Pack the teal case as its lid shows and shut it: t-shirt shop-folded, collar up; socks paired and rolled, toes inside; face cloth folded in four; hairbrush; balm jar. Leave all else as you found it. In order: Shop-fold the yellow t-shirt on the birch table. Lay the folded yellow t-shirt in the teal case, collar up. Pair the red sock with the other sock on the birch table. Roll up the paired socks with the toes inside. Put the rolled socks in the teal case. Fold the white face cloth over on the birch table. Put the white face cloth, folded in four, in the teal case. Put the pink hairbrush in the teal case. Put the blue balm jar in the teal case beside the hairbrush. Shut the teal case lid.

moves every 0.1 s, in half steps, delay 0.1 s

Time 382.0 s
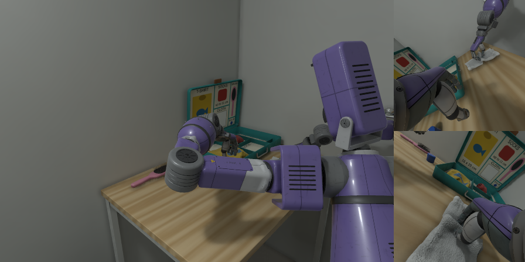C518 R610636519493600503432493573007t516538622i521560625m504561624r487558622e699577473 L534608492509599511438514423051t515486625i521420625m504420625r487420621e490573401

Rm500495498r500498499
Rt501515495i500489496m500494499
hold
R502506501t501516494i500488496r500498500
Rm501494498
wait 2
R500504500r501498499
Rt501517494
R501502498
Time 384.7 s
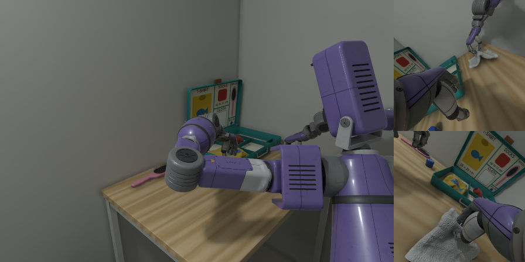C518 R610622519497600503432496573006t517538623i521559625m504559625r487555622e698568472 L534608492509599511438514423051t515486625i521420625m504420625r487420621e490573401

R499480502
R499472502
R500470500
R499466502499500497500
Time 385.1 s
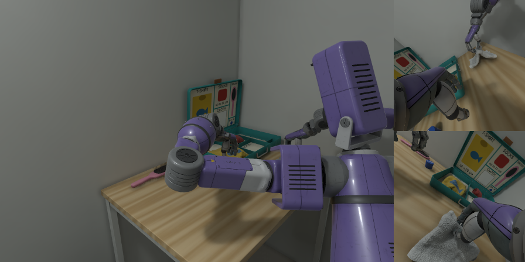C518 R610618519498600502432497573006t517538623i521559625m504559625r487555622e697566472 L534608492509599511438514423051t515486625i521420625m504420625r487420621e490573401

R499464502
R497462501498500499500
R499462502498500499500
R499466502
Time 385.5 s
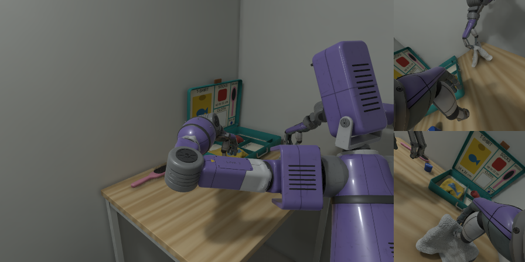C518 R609611519499600501432498573006t517538623i521559625m504559625r487554622e696564472 L534608492509599511438514423051t515486625i521420625m504420625r487420621e490573401

R500470500498500499500
R500472500e496480494
R500474500e494480495
Re496492498
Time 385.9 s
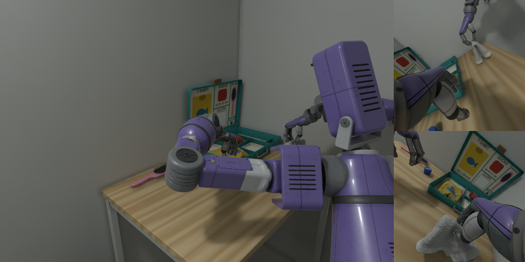C518 R609604519499600500432499573006t517538623i521559625m504559625r487554622e695559471 L534608492509599511438514423051t515486625i521420625m504420625r487420621e490573401

R499496502
hold
hold
hold
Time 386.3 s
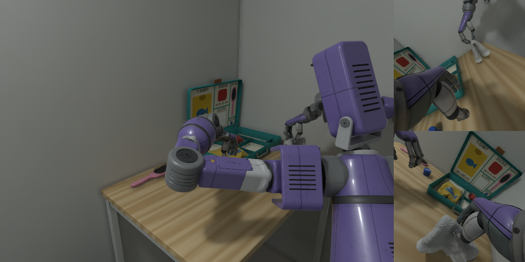C518 R609603519499600500432499573006t517538623i521559625m504559625r488554622e695559471 L534608492509599511438514423051t515486625i521420625m504420625r487420621e490573401

hold
hold
hold
hold
